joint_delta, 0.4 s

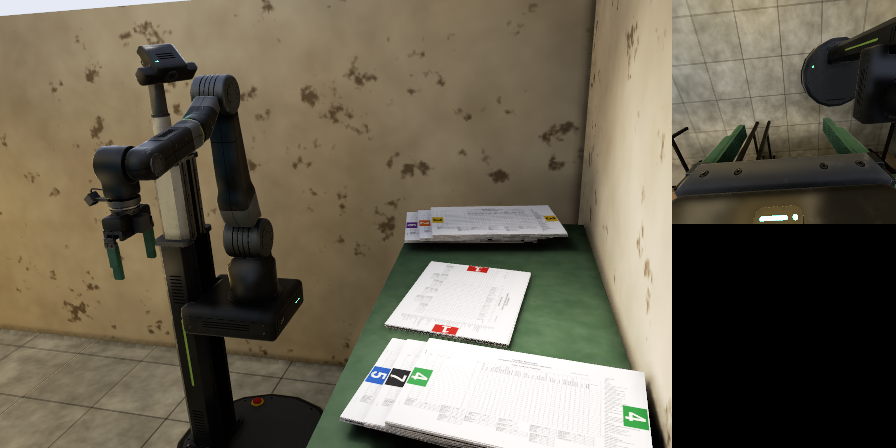R joints 89 19 78 0 83 -89, 0 -445 1095, 0 0 -100, 0 100 0, 110. Torso joints 411. Base. Camera 777 -1440 1562, -28 90 -33, 96 28 -6

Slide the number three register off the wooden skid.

R501501502500497499500 T522 B500500500
